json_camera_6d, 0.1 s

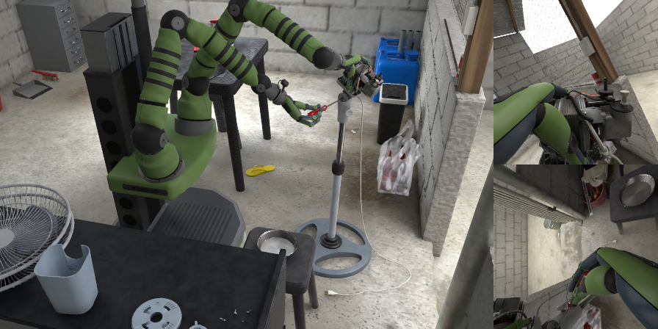R 279 -221 1806, 90 -11 41, 16 98 -7, 11, tips 6 34 146, 22 51 142, 4 68 143. L 442 -330 1834, 41 56 72, -62 75 -23, 83, tips 15 8 143, 23 -94 143, 5 -86 143. Camera 1712, -3 -83 -56
{"right": {"position": [0.279, -0.221, 1.806], "rotation": [0.397, -0.131, -0.908, 0.158, 0.985, -0.073], "gripper": 0.011, "thumb": [0.006, 0.034, 0.146], "index": [0.022, 0.051, 0.142], "middle": [0.004, 0.068, 0.143]}, "left": {"position": [0.442, -0.330, 1.834], "rotation": [0.670, 0.359, -0.650, -0.622, 0.750, -0.227], "gripper": 0.083, "thumb": [0.015, 0.008, 0.143], "index": [0.023, -0.094, 0.143], "middle": [0.005, -0.086, 0.143]}}

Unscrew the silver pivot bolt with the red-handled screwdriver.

{"right": {"position": [0.272, -0.216, 1.800], "rotation": [0.425, -0.067, -0.903, 0.123, 0.992, -0.016], "gripper": 0.000, "thumb": [0.009, 0.060, 0.142], "index": [0.022, 0.050, 0.142], "middle": [0.006, 0.042, 0.131]}, "left": {"position": [0.440, -0.333, 1.831], "rotation": [0.670, 0.359, -0.650, -0.623, 0.749, -0.228], "gripper": 0.068, "thumb": [0.018, -0.025, 0.145], "index": [0.022, -0.080, 0.145], "middle": [0.005, -0.067, 0.137]}}
